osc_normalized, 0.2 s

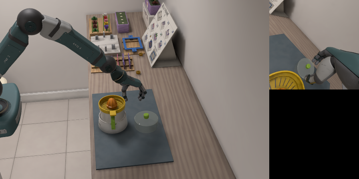R 664 39 175, -1 0 -100, 100 4 -1, 49, tips 16 15 124, 21 79 125, 4 79 125. Base. Camera 425 -1232 1126, 16 80 -57, 98 -20 -1

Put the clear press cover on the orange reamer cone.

[0.246, -0.062, -0.180, -0.002, -0.001, -0.025, -0.02, 0.000, 0.000, 0.000, 0.000, 0.000, 0.000, 0.000, 0.000, 0.000, 0.000, 0.000, 0.000]
